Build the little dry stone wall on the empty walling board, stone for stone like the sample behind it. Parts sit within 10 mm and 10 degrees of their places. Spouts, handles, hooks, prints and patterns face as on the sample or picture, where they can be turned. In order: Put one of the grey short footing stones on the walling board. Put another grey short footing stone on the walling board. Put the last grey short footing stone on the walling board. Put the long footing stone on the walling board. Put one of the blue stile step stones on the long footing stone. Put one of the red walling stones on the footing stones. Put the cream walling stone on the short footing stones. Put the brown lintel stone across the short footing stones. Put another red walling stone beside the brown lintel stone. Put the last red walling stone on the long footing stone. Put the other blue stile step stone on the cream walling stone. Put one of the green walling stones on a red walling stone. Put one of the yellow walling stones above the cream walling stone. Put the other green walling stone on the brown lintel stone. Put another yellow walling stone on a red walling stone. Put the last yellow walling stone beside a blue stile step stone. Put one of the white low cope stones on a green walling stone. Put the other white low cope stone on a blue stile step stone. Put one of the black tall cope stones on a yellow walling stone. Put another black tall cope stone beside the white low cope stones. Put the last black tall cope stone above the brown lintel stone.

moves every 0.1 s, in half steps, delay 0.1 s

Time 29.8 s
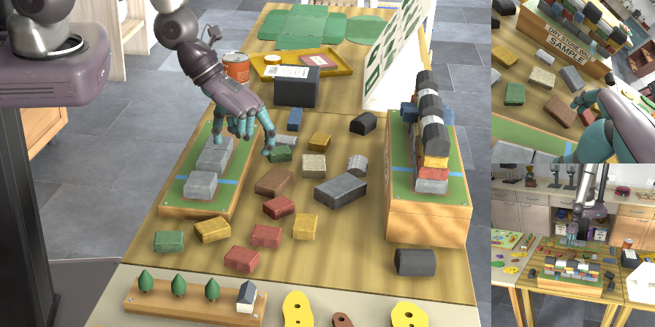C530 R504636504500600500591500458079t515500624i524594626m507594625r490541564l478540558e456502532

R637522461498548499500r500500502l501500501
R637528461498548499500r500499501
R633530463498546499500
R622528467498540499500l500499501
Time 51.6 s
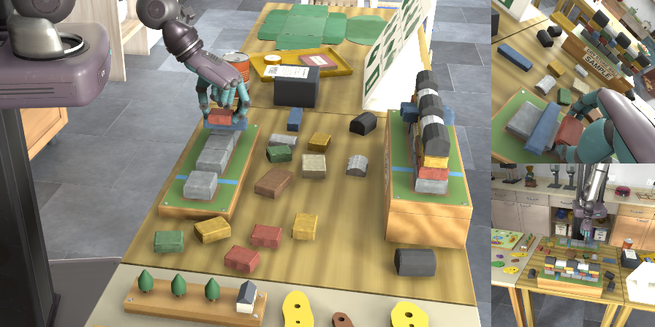C530 R489634531500600500598500481040t515517624i524572625m506572625r490543556l478542551e446498550

hold
R498498499
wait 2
R497510500
R496524502
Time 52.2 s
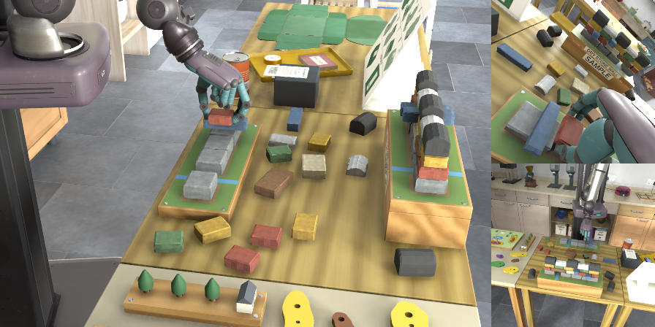C530 R489634531500600500598500481040t515517624i524572625m506572625r490543556l478542551e446498550

R496534502
R497538503
R499532502
R499524502
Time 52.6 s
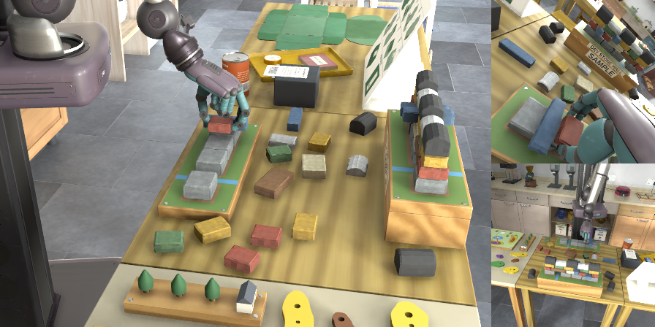C530 R489640532500600500598500481040t515517624i524572625m506572625r490543556l478542551e455503552

hold
hold
hold
hold
hold
